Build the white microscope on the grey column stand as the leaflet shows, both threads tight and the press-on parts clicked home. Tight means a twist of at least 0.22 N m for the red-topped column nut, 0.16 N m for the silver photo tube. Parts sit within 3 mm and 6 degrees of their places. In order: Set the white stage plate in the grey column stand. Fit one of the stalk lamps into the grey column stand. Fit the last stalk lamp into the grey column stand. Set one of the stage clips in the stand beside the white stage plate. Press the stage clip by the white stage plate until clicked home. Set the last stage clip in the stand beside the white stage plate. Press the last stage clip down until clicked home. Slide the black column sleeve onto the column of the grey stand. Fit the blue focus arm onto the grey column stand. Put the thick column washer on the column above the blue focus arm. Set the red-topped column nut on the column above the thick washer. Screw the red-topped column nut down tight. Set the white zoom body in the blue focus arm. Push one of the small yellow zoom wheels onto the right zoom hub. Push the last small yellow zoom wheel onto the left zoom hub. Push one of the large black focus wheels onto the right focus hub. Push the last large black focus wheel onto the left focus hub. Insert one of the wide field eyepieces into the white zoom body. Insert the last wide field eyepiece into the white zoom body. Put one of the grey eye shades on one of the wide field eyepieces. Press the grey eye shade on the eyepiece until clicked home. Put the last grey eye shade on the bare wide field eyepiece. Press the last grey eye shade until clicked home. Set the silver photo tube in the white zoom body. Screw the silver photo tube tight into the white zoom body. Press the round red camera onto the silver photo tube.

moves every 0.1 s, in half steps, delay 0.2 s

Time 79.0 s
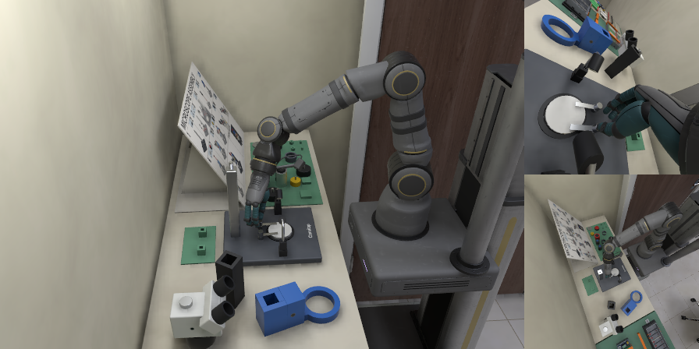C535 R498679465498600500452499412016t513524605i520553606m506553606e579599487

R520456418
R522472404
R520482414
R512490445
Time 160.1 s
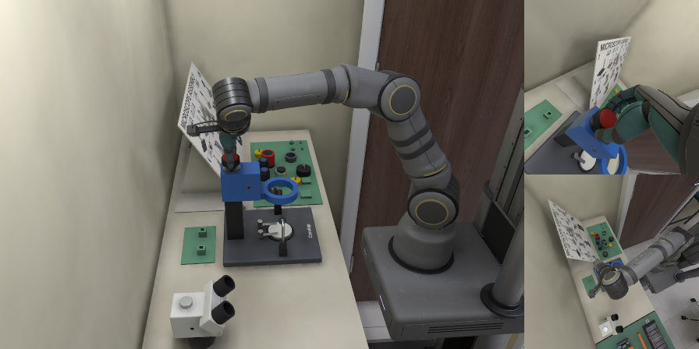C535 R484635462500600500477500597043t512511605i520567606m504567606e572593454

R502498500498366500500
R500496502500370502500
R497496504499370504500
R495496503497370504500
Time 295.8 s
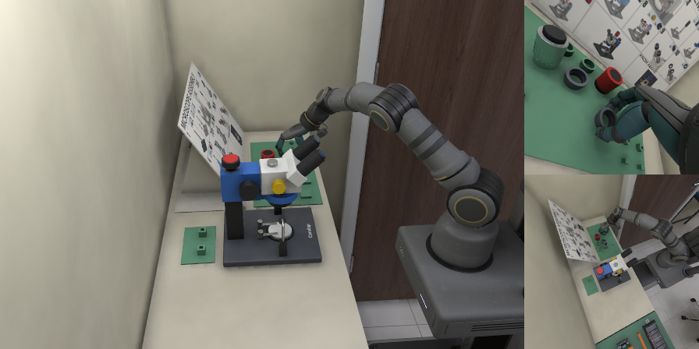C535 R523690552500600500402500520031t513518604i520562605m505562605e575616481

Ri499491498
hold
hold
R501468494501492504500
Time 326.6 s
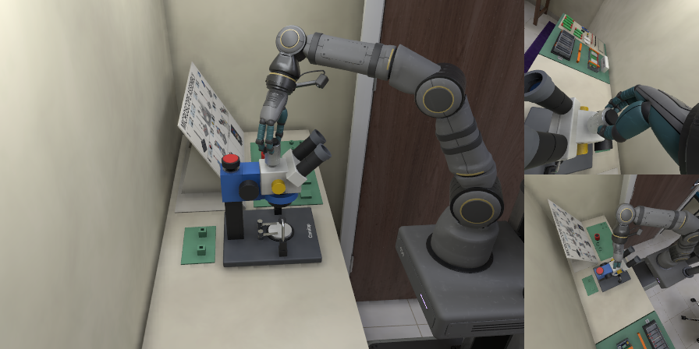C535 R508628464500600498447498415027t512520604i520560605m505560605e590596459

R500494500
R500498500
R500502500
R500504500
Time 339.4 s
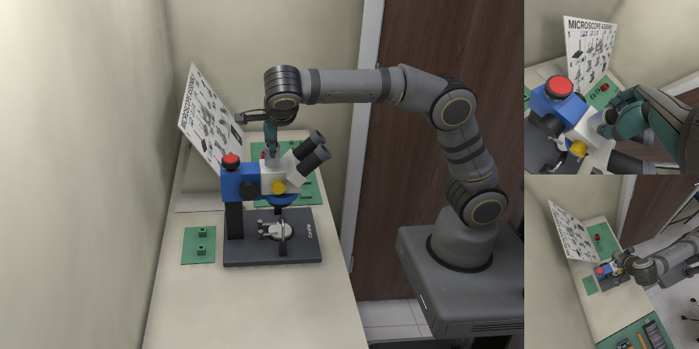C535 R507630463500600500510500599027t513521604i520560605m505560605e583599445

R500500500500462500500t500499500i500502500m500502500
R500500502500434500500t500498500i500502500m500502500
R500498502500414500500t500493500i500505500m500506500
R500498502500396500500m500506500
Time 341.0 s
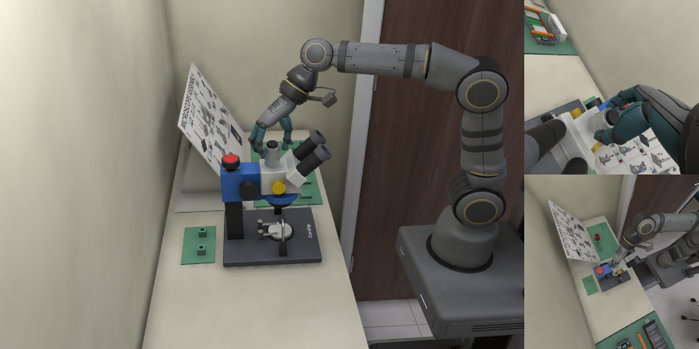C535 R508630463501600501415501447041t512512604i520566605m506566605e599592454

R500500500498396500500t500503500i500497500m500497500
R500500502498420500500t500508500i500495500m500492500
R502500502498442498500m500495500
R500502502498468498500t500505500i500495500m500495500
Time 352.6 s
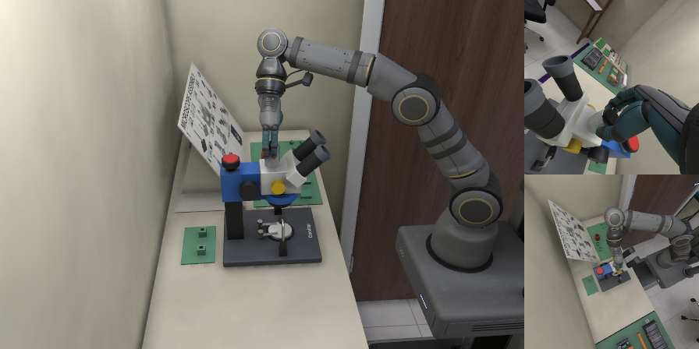C535 R507630463500600500486500401030t513518605i520561606m505561605e578604464

Rt502523493i499488497m500488496
Rt502524492i499488497
Ri499488497m499489496
R500498500500518500500m499488496
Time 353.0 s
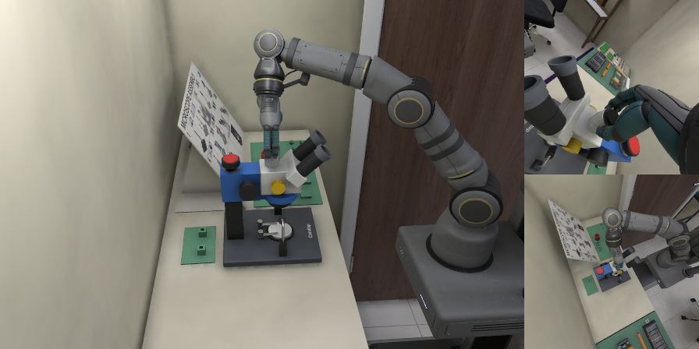C535 R507630463500600500488500401027t513520604i520558605m506559605e578604464

R498498498500546500500
R498498498500580500500
R500498500500604500500
R500498500500616500500
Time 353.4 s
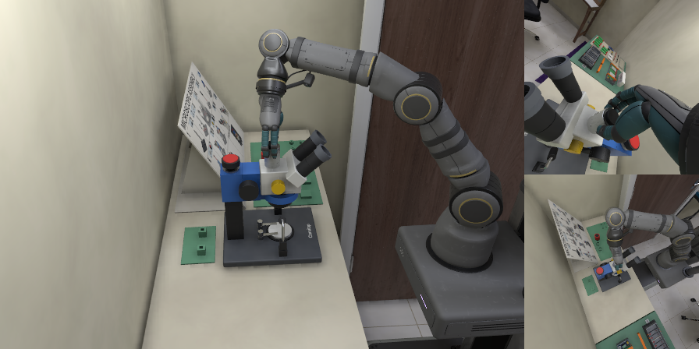C535 R507630463500600500466500406026t513519604i521558605m505558605e585599461

R500498500500620500500
R500498502500622500500
R500500502502624500500
R500500502502624500500
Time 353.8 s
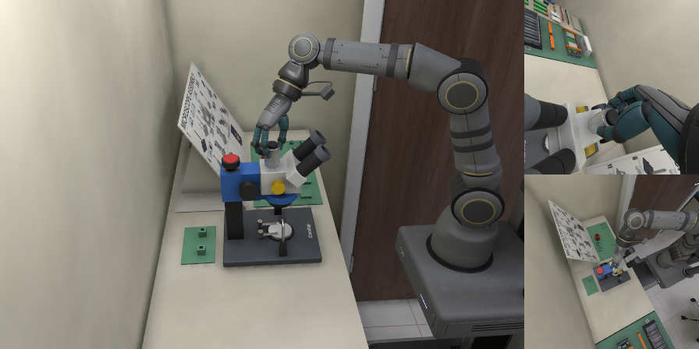C535 R507630463501600500408501461026t512519604i521558605m505559605e602591453

R500500500502622500500
R500500500502622502500
R500500500502622500500
R500498500502624500500
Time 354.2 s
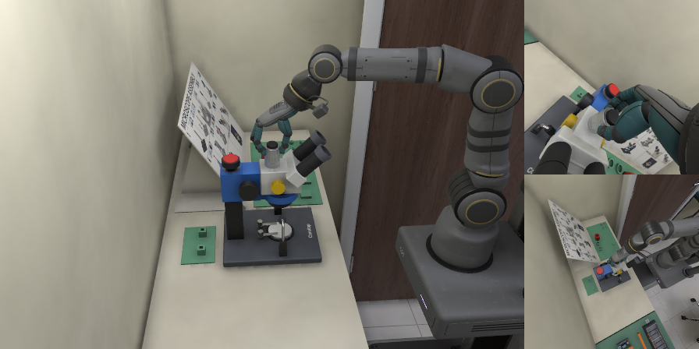C535 R507630463501600499403501525026t512520604i521558605m505559605e611589450

R500498502502624500500
R500498502502624500500
R500498502502624500500
R500498502502618498500
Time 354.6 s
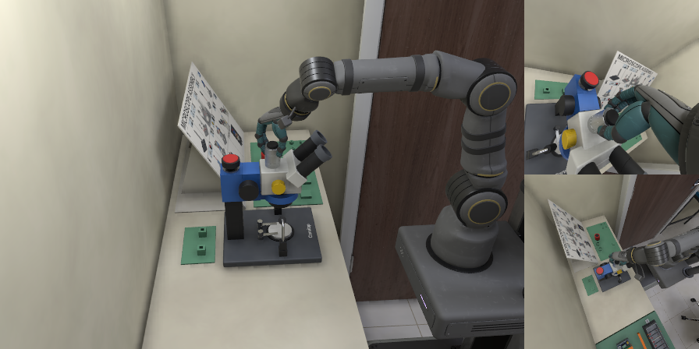C535 R507630463500600499454501589026t512520604i521558605m505559605e602590448

R500500500502608498500
R500500500500584498500t502512497i499494498m500494498
R502500500500554498500t501500500i500499500m500499500
R502498500500514498500t500499500i500501500m500501500
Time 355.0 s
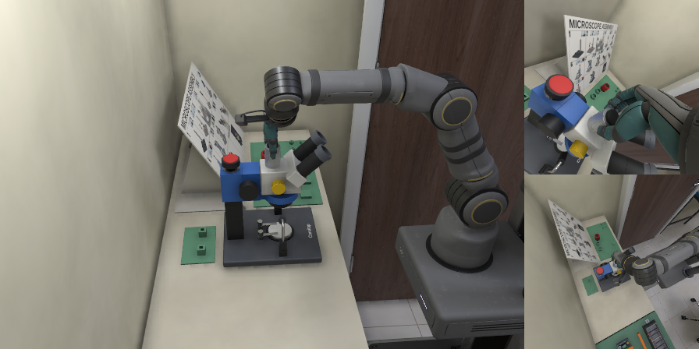C535 R507630463499600500509500600026t512520604i521558605m505559605e585598446

R500498500500478500500t500498500i500501500m500501500
R500498500500446500500t500498500i500502500m500502500
R500500502500424500500t500498500i500502500m500502500
R500500500500406500500t500495500i499506500m500506500
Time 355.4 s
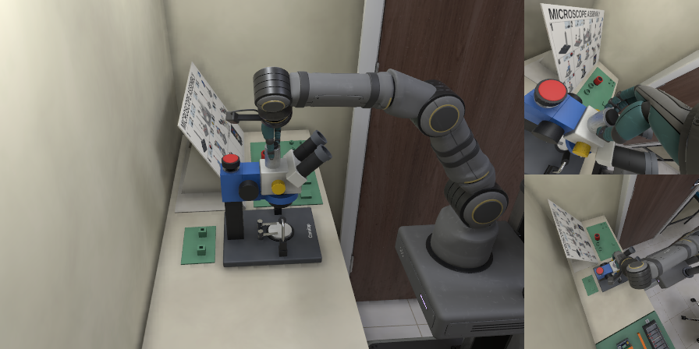C535 R507630463500600500505500600031t512517604i521561605m505561605e586597446

R500500500500390500500m500505500
R502498500498380500500m500503500
R502498502500374500500
R500498502500374500500
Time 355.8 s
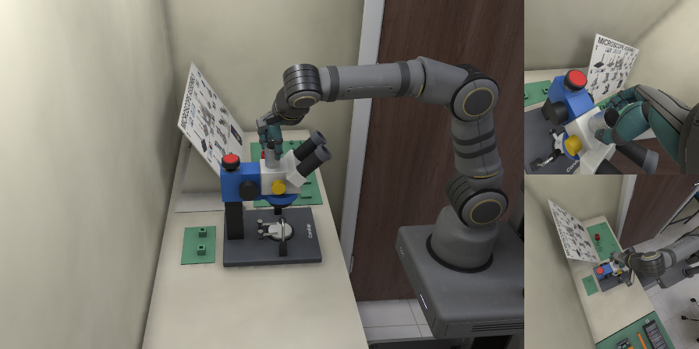C535 R507631463501600500445500583041t512513604i520566605m505567605e602590448

R499498504500374502500m501500500
R499498504498374502500
R497498504498374502500
R497498504498372502500
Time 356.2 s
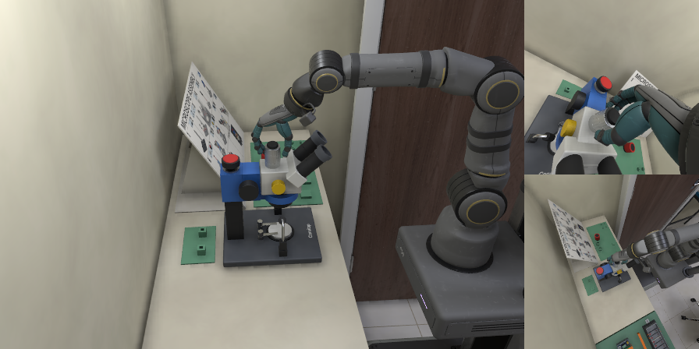C535 R508631463501600500402501521042t512512604i520566605m505566605e611589450

R496498501498372502500
R496498501498372502500
R496498501498372502500
R498500502498376500500
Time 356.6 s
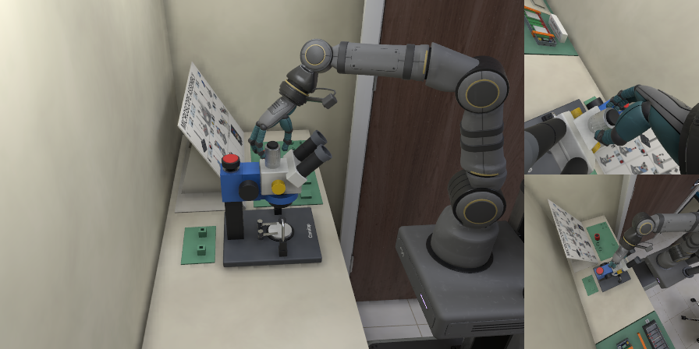C535 R508630463500600501415501447042t512512604i520566605m506566605e601591454

R500500502498386500500
R500500502498408500500t501506500i500494500m500494500
R500500502498432500500t501511500i500489500m500489500
R500502500498456498500t501506500i499497500m500497500
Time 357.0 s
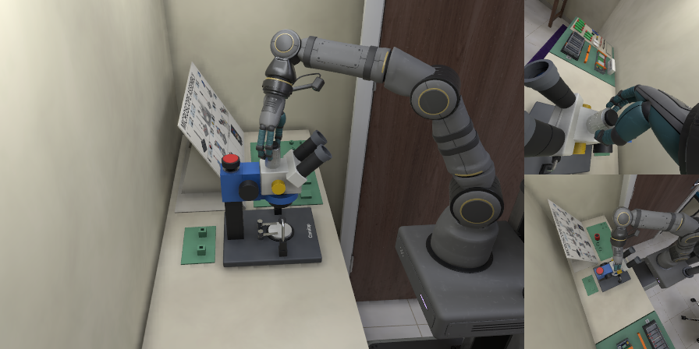C535 R507630463499600501469500405040t512513604i520565605m506565605e584599461

Rt500499500i500499500m500499500
R500500500t500504499i499496499m500497499
R500500500t500514497i499491498m499491497
Rt501523494i499487497m499488496
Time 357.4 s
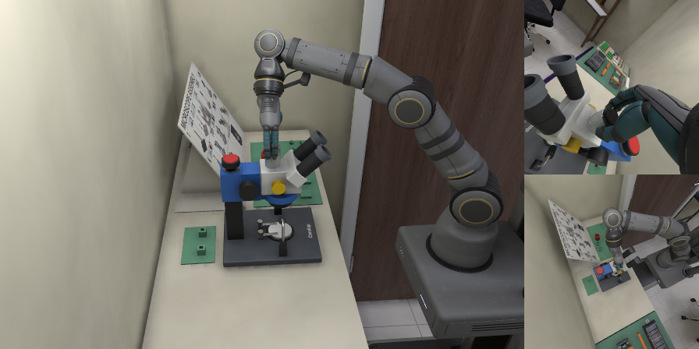C535 R507630463500600500488500401030t513517604i520559605m506560605e578604463

Rt502524493i499488497m499488496
R500498500500516500500i499488497
R500498500500546500500
R500498500500578500500i498488497
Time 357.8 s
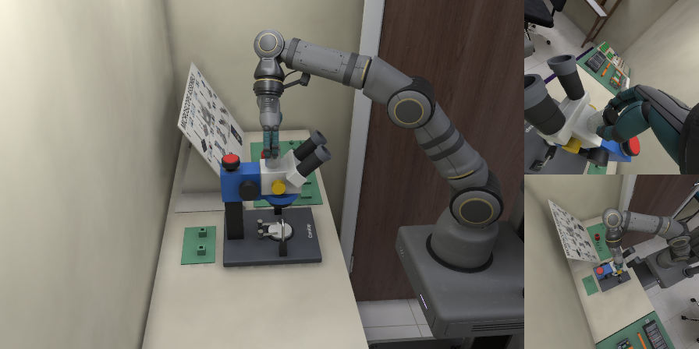C535 R507630463500600500486500401026t513519604i520558605m505558605e579603463

R500498500500604500500
R500498500500616500500
R500500500500622500500
R500500500502622500500
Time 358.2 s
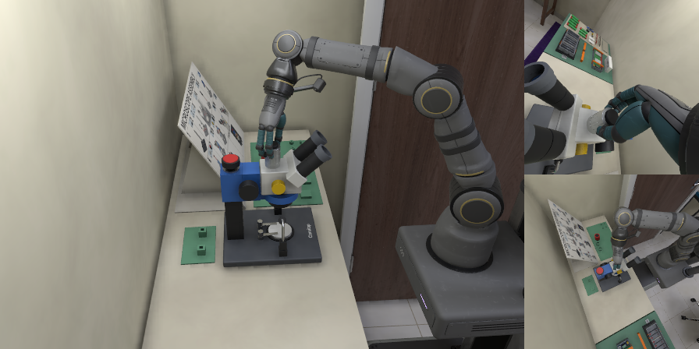C535 R507630463501600500429501430026t512519604i520558605m505558605e594594457

R500500500502622502500
R500500500502622502500
R500500500500622502500
R500500500500622500500
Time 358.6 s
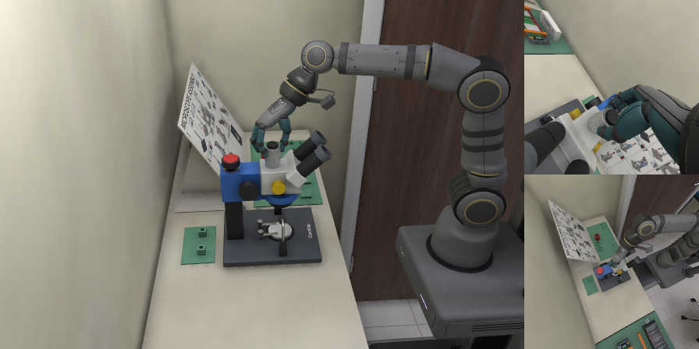C535 R507630463501600500401501488026t512519604i520558605m505558605e609589451

R500500500502622500500
R498500500502624500500
R498500500502624500500
R498500500502624500500
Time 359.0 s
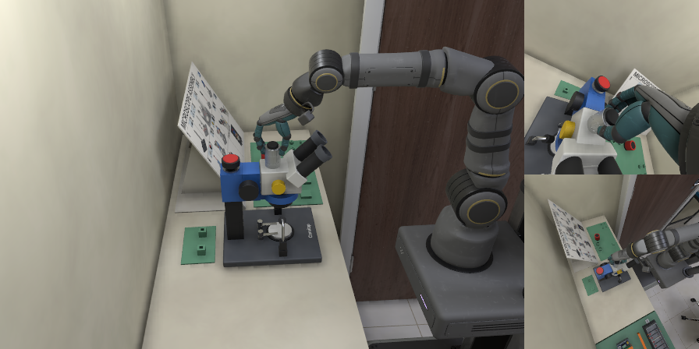C535 R507630463500600499419501558026t512519604i520558605m505558605e608589449

R498500500502624498500
R498500500502620498500
R500500500502610498500
R500500500502584498500t502511497i499494498m500494498
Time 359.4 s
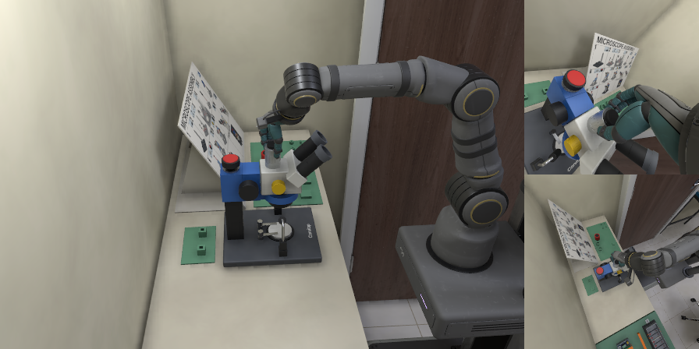C535 R507630463500600499480501598026t512519604i520558605m505558605e593593447

R500500500500554498500t501500500i500499500m500499500
R500500500500514500500t500499500i500501500m500501500
R500500500500478500500t500499500i500502500m500502500
R500500500500446500500t500499500i500502500m500502500
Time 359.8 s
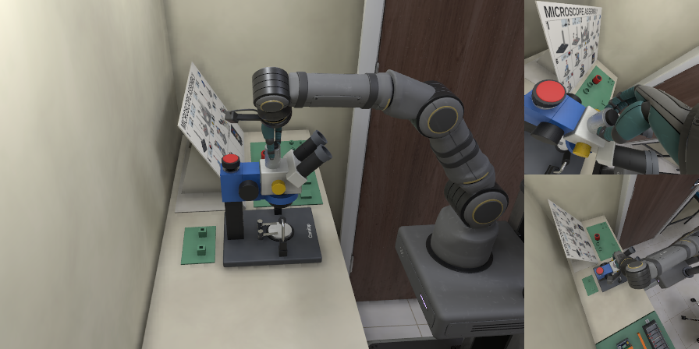C535 R507630463500600500516500599030t511517604i520560605m505560605e582599445

R500498500500424498500t500498500i500503500m500502500
R500498502500406500500t501494500i500506500m500506500
R500498502500390500500t501495500i500505500
R500500500500380500500t501497500i500503500m501503500
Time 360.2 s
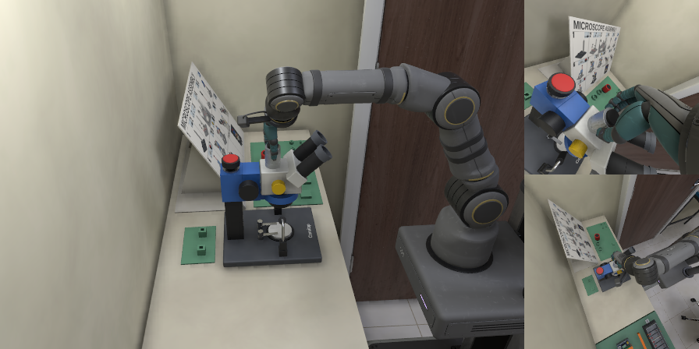C535 R507631463500600500470500595038t512514604i520564605m505564606e593593447

R500498500500374500500
R500498502500374500500
R499498504498374502500
R499498504498374502500
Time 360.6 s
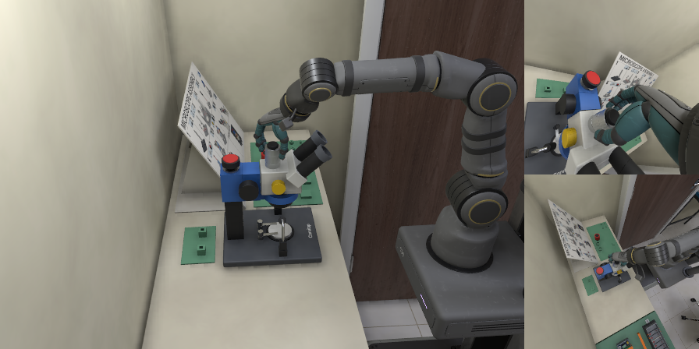C535 R508631463501600500417501556041t513512604i520566605m506566605e608589449

R497498504498374502500
R497498504498374502500
R496498501498372502500
R496498501498372502500
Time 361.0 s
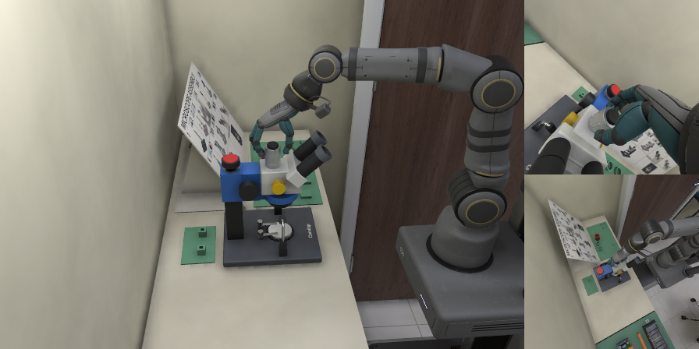C535 R508631463501600501401501483041t513512604i520566605m506566605e608589451

R498498500498370502500
R498500502498378500500e396546554
R500500502498388500500
R500500502498408498500t500506500i500495500m500494500
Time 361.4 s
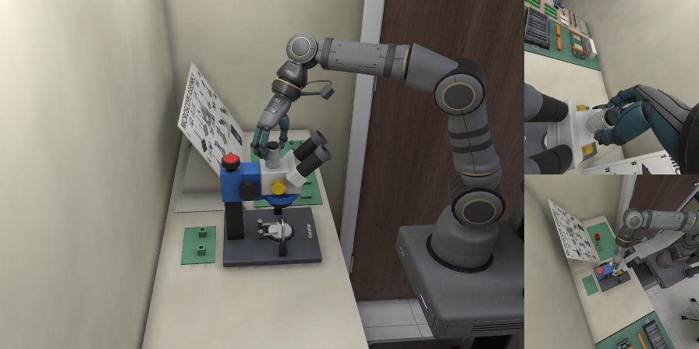C535 R507630463500600501441501419041t513512604i520566605m506566605e592594457

R502500502498430498500
R500500500498456498500i500495500m500494500
R500500502498478500500t500504500i500494500m500494500
R500500500t500501500i500494500
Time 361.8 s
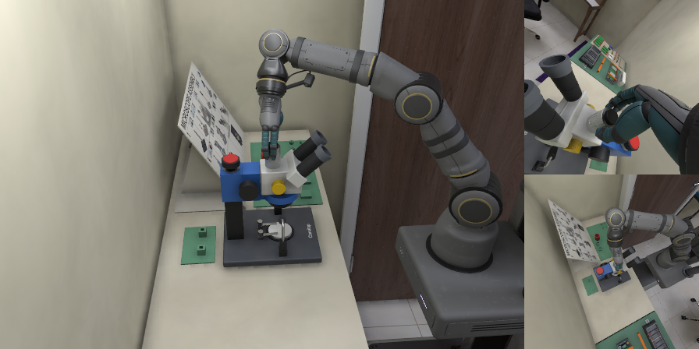C535 R507630463500600500486500401031t513517604i520561606m506560606e579603464

Rt500508499i499496499m500496498
Rt501517496i499493498m499493497
Rt502525493i498490497m499490496
R500502500t502523493m499490496
R500506500t502524493i499487497m500487496
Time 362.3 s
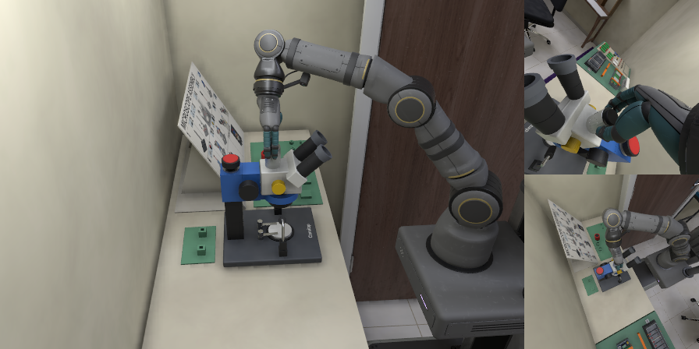C535 R507630463500600500488500401027t513519604i520559605m505558605e578604464

R500512500500518500500
R500514500500550498500m500488496
R500514500500584498500
R500512502500610498500
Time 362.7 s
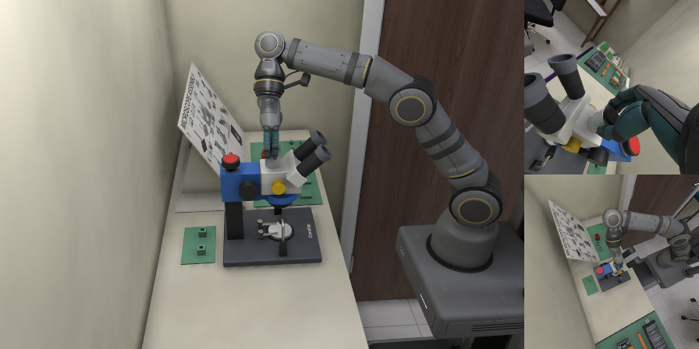C535 R507631463499600500483500402026t512519604i521558605m505558605e582601463

R500510502500608500500t504523493i498490497m500489496
R500510502500586500500
R500512502500562500500t505521493
R498512502500550500500
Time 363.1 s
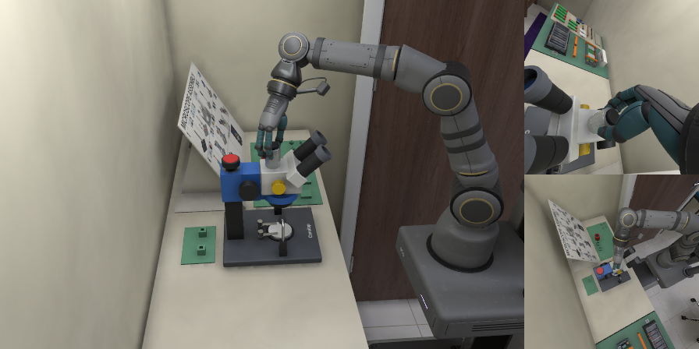C535 R508631463500600500430500429026t510519604i521558605m505558605e598592456

R498512502500546500500t506523493
R500512502498544498500t505524493i498489497m499488496
R500512502498560498500
R500514500498588498500i498488497
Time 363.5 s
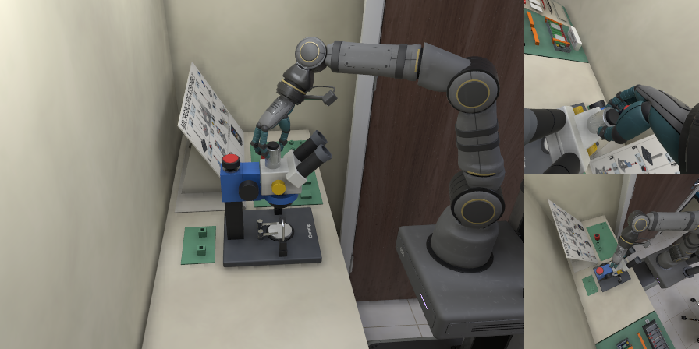C535 R507631463499600500411499454026t512519604i521558605m506558605e604590453

R500512500500598498500
R498512500500584500500
R498512500500562500500
R498514500500548500500
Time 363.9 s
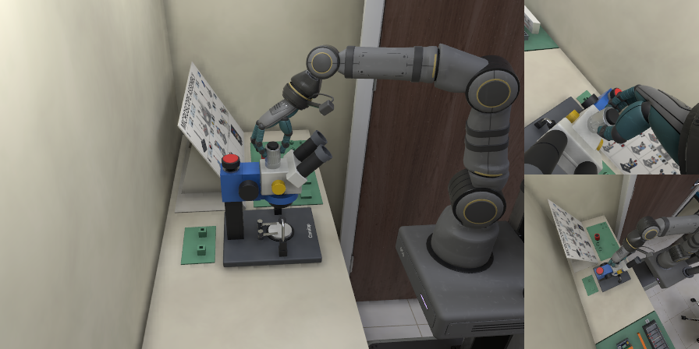C535 R508631463500600500400500501026t512520604i520558605m505558605e610589450

R498514500500544498500
R498514500500544498500
R498514500500560498500
R498514500500588498500
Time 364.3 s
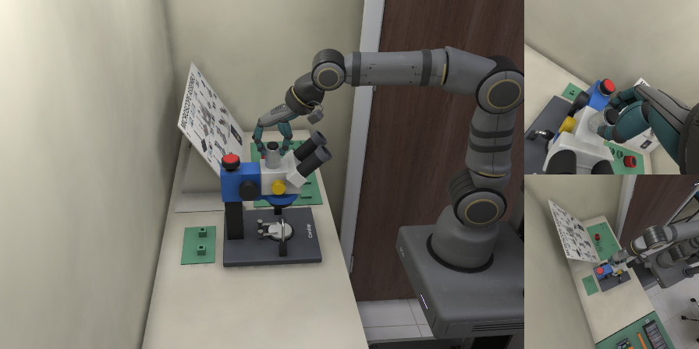C535 R508631463499600500405500531026t512520604i520558605m505558605e611589449

R498514500500608498500
R498514502500612500500
R498514500500594500500
R498514500500568500500
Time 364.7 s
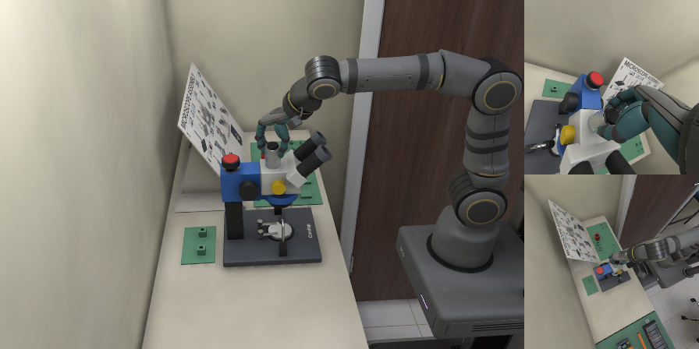C535 R508631463500600500433500574026t512520604i521558605m505558605e604590449

R496514501500550498500
R496514501500542498500
R496514501500542498500
R498512502500542498500t502524493
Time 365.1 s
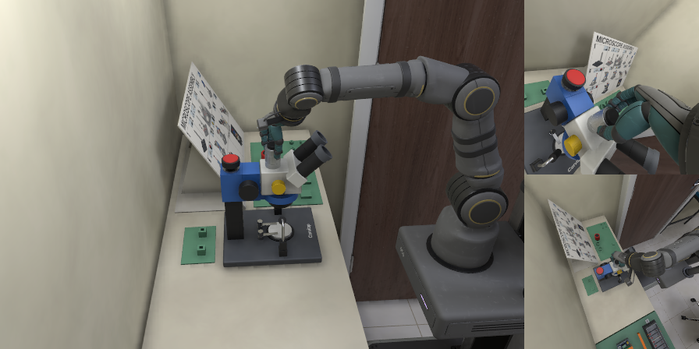C535 R508631463499600500472500596026t512520604i520558605m505558605e595593448

R498514502500544498500
R498514502500544498500
R498514502500542498500
R498512502500538498500
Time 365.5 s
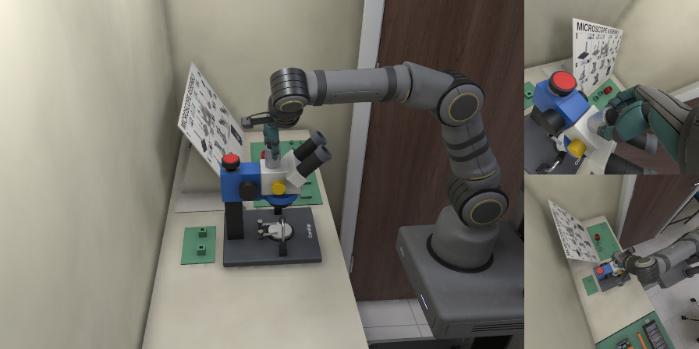C535 R508631463499600500495500600026t511519604i520558605m505558605e588596447

R498512502500528498500
hold
R498512500500508500500t506524493i498489497
hold
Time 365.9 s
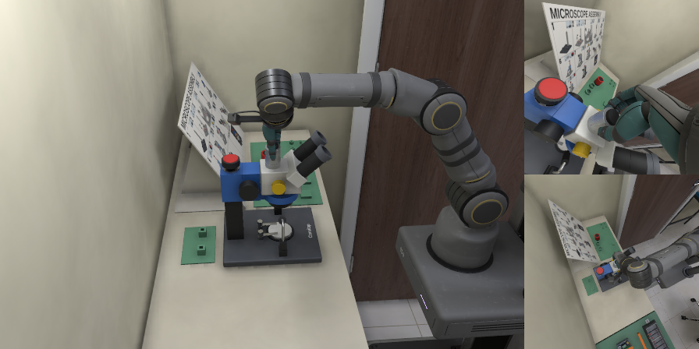C535 R507631463500600500515500599026t510519604i521558605m505558605e583599446

R500500502500498500500
hold
hold
hold
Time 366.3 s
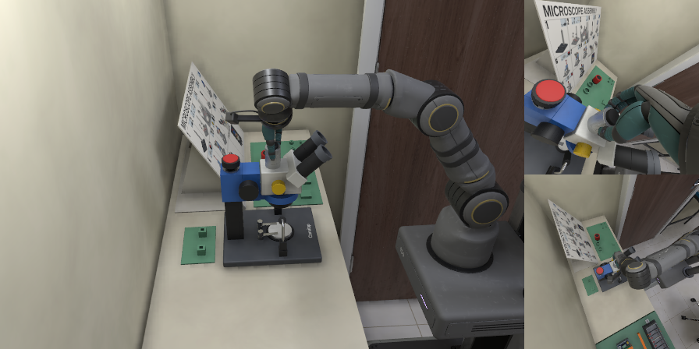C535 R508631463499600500516500599026t511519604i521558605m505558605e583599446

hold
R498504502
R496508501
R496510501
R496512501t507524493
R498512502498504498500
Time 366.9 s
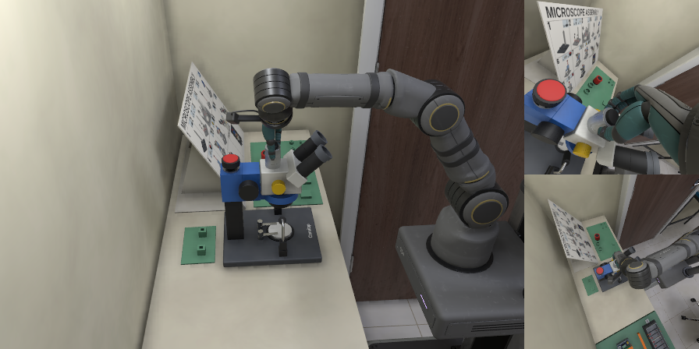C535 R507631463499600500515500599026t510519604i520558605m505558605e583599446

R496512501498510498500
R496512501498512498500
hold
hold
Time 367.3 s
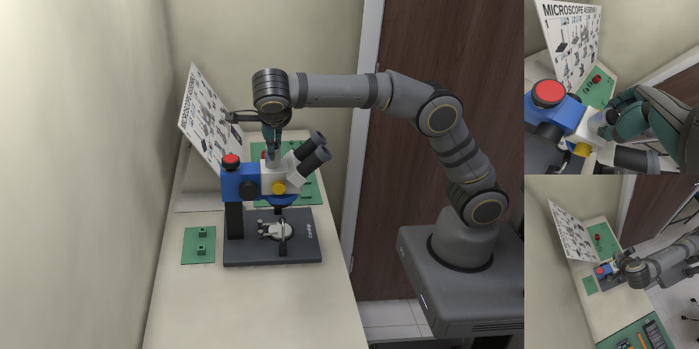C535 R508631463500600500519500598026t511519604i520558605m505558605e581600446

hold
R498500502500500500500t504512497i499494499m500494498
Rt501500500i500499500m500499500
Rt500499500i500501500m500501500
Rt500499500i500502500m500501500
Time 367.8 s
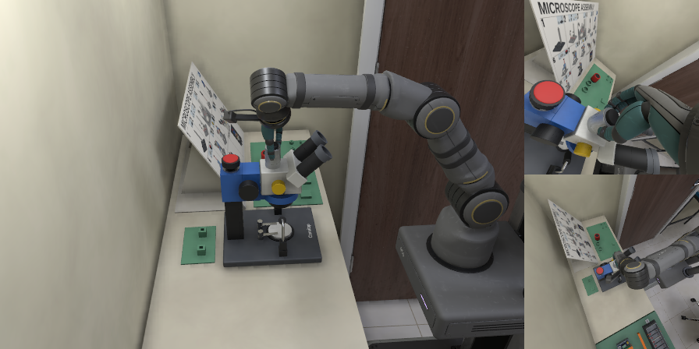C535 R507631463500600500520500598028t511518604i521558605m505558605e581600446

Rt500499500i500502500m500502500
Rt500498500i500503500m500503500
Rt501494500i500506500m500507500
Rt502496500m500506500
Rm500503500
hold
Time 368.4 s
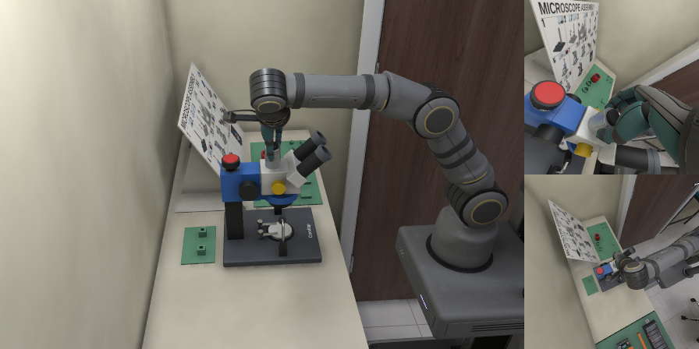C535 R507631463500600500520500598040t511513604i521565605m505565605e581600446

R500498500500502500500i499501500
R498492500500506500500
R498492500500498500500
R498494502500474500500
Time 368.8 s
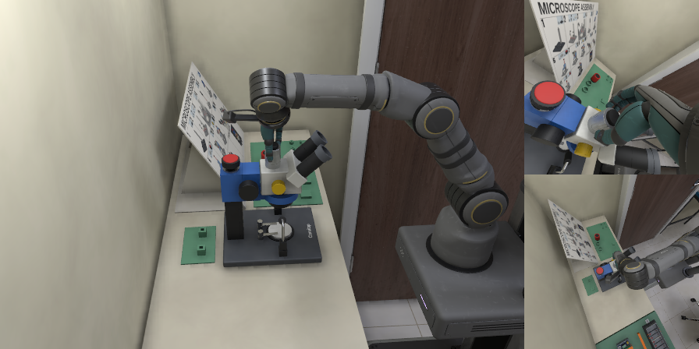C535 R507631463500600500521500598041t512512604i520566605m505566605e581600446

R500498502500450500500
R502498502500434500500
R502498500500424500500
R500498500500412500500
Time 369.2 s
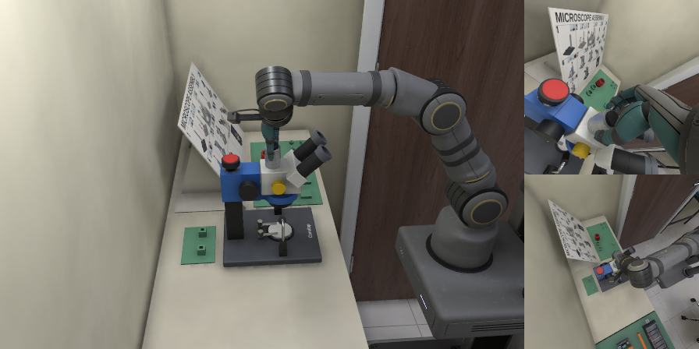C535 R507630463500600500493500600041t512512604i520566605m505566605e587596447

R500498500500410500500
R500498500500414500500
R500498502500428502500t500506500i500494500m500495500
R500498502500442502500t500511500i500490500
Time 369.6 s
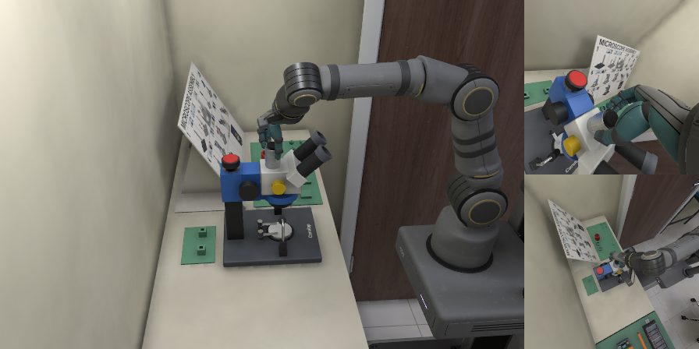C535 R507630463501600500448500585041t512512604i520566605m505566605e601591449

R500500502500462502500t500507500i500495500m500495500
R500500502500480500500t500499500i500495500m500495500
Ri500499500m500495500
Rt500506499i500496499m500498499
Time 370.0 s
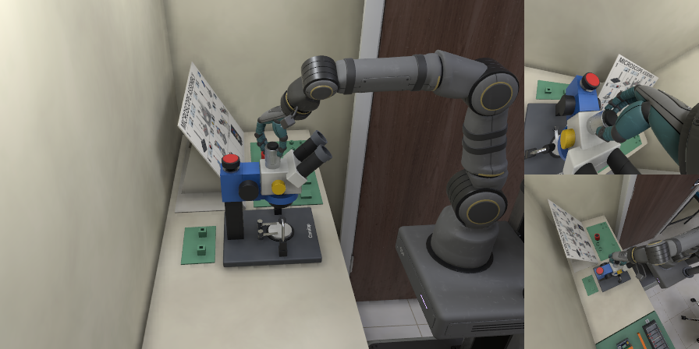C535 R507630463500600500426499567030t513517605i520560606m505560605e607590449

Rt501518496i499493498m500495498
Rt502528492i499488497m500491496
Rt502528491i499488497m500489496
Ri498487496m500488496
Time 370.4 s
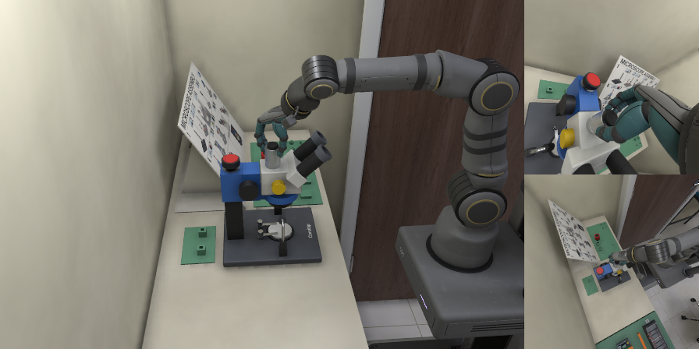C535 R507630463500600500426500567027t513519604i520558605m505559605e607590449

Ri498487496
hold
R497502504
R498508502
R498514502t502524492i498488497m499489496
R498518502t502523493i498489497m499490496
R498518502500504498500
R497518504498514498500m500491497
